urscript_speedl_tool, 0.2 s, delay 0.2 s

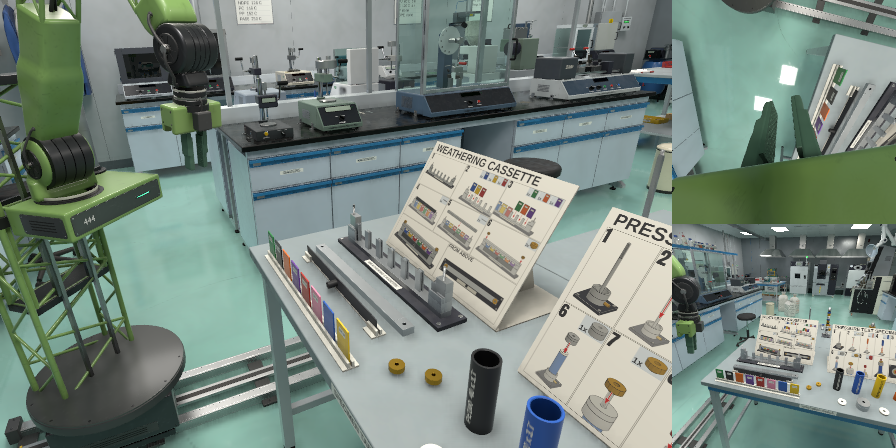R -310 247 891, -10 99 6, 63 2 77, 20. Base. Camera 519, -2 40 92, 100 4 0

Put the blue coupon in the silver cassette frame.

speedl(in_tool([-0.233, 0.003, 0.052, -0.04, -0.02, 0.27]), a=5)
rq_move(206)
set_base([0.000, 0.000, 0.00])
